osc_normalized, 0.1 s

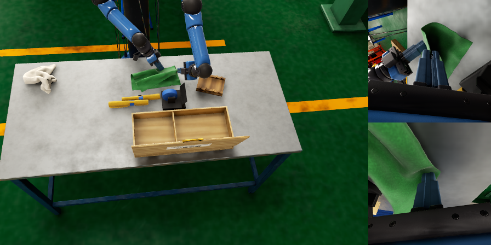R 412 87 880, 21 50 -84, -97 1 -24, 0. L 504 181 960, -61 -37 -70, 76 0 -65, 3. Base. Camera 1534 -88 2312, -46 15 -88, 18 98 8

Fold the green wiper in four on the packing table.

[0.000, 0.000, 0.000, 0.000, 0.000, 0.000, 0.99, 0.000, 0.000, 0.000, 0.000, 0.000, 0.000, 0.90, 0.000, 0.000, 0.000]
